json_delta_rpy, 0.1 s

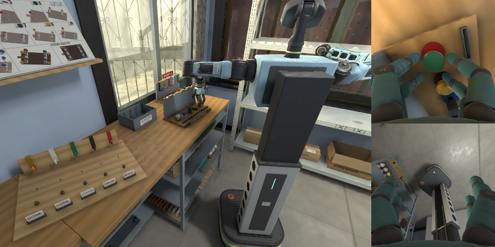R 347 -301 271, 0 0 -100, -68 -73 0, 112, tips 19 -66 131, 19 66 131, -19 66 131, -19 -66 131. L 469 428 63, 0 0 -100, -79 -61 0, 40, tips 19 28 131, 19 -28 132, -19 -24 131, -19 24 131. Base. Camera -874 420 676, 85 7 -52, 9 -100 0

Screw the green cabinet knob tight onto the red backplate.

{"left": {"position": {"x": -1.7, "y": -3.4, "z": -1.0}, "rotation": {"roll": -0.4, "pitch": -0.3, "yaw": 12.1}, "grip": 0.34}}
